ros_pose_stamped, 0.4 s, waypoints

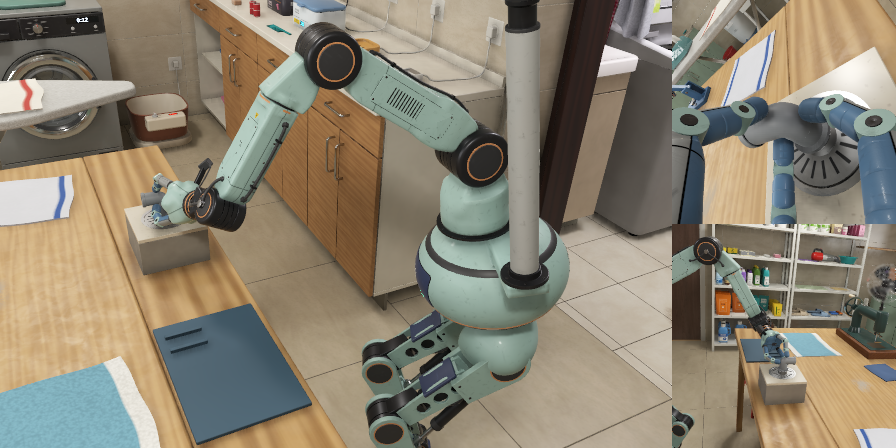R 614 -41 142, 61 -73 -31, -40 5 -92, 29, tips 0 -23 146, 18 11 145, -21 11 146. Base. Camera 290 1215 831, -4 -86 -51, -100 3 3
pose: {position: {x: 0.6142, y: -0.0408, z: 0.1418}, orientation: {x: -0.378, y: 0.714, z: -0.576, w: 0.122}}
gripper: {position: 0.0290}
thumb: {thumb_x: 0.0000, thumb_y: -0.0225, thumb_z: 0.1457}
index: {index_x: 0.0184, index_y: 0.0110, index_z: 0.1450}
middle: {middle_x: -0.0207, middle_y: 0.0113, middle_z: 0.1457}
base: {forward: 0.0000, left: 0.0000, turn_left: 0.000}

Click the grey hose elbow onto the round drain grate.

pose: {position: {x: 0.6142, y: -0.0408, z: 0.1278}, orientation: {x: -0.379, y: 0.714, z: -0.576, w: 0.122}}
gripper: {position: 0.0141}
thumb: {thumb_x: -0.0010, thumb_y: 0.0039, thumb_z: 0.1312}
index: {index_x: -0.0084, index_y: -0.0064, index_z: 0.1269}
middle: {middle_x: 0.0106, middle_y: -0.0092, middle_z: 0.1205}
base: {forward: -0.0003, left: 0.0000, turn_left: 0.000}
